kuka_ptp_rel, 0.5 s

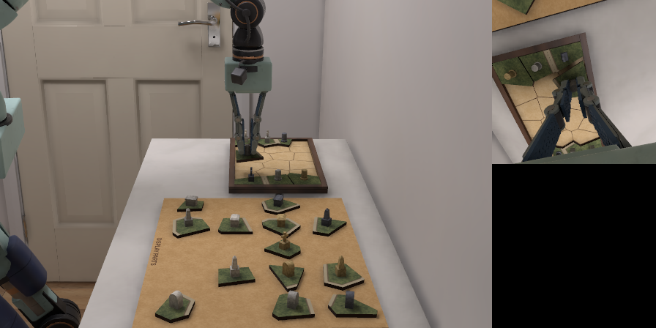R joints -29 45 -34 92 30 52 82, 568 51 84, 0 -1 -100, -99 13 0, 12. Torso joints 367. Base. Camera 331 -1270 553, 16 92 -36, 99 -17 1

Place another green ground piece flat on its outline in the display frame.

PTP_REL {A1 0.62, A2 2.31, A3 1.25, A4 0.50, A5 1.61, A6 -2.63, A7 0.47}
GRIP(8.0)
